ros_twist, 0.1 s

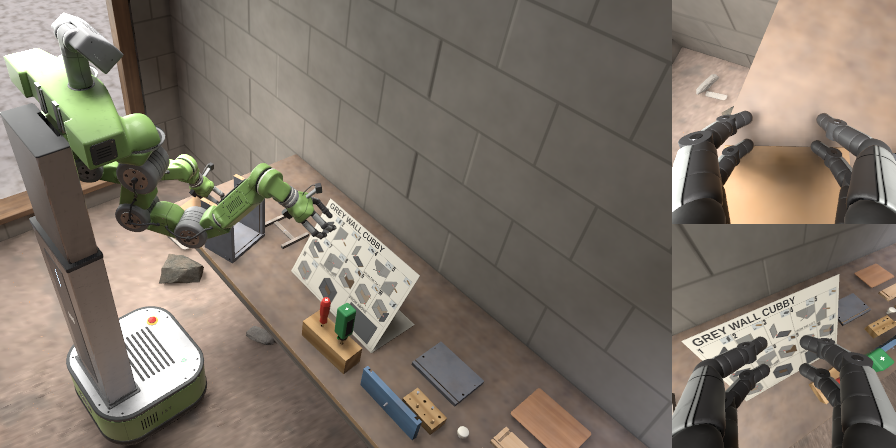R 453 -552 1153, 62 -35 -71, -49 -87 0, 35, tips 18 -26 146, 18 26 146, -18 26 147, -18 -25 147. L 447 78 825, 49 13 -86, 26 -97 0, 71, tips 18 44 146, 18 -43 147, -18 -45 147, -18 41 147. Base. Camera -453 -1475 2340, 53 52 -67, 75 -66 8

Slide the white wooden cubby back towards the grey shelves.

right_twist: {linear: {x: 0.000, y: 0.000, z: 0.000}, angular: {x: 0.00, y: 0.00, z: 0.00}}
right_gripper: {position: 0.035}
right_thumb: {thumb_x: 0.000, thumb_y: 0.000, thumb_z: 0.000}
right_index: {index_x: 0.000, index_y: 0.000, index_z: 0.000}
right_middle: {middle_x: 0.000, middle_y: 0.000, middle_z: 0.000}
right_ring: {ring_x: 0.000, ring_y: 0.000, ring_z: 0.000}
left_twist: {linear: {x: 0.000, y: 0.000, z: 0.000}, angular: {x: 0.00, y: 0.00, z: 0.00}}
left_gripper: {position: 0.071}
left_thumb: {thumb_x: 0.000, thumb_y: 0.000, thumb_z: 0.000}
left_index: {index_x: 0.000, index_y: 0.000, index_z: 0.000}
left_middle: {middle_x: 0.000, middle_y: 0.010, middle_z: 0.000}
left_ring: {ring_x: 0.000, ring_y: 0.000, ring_z: 0.000}
cmd_vel: {linear: {x: 0.000, y: 0.000}, angular: {z: 0.00}}
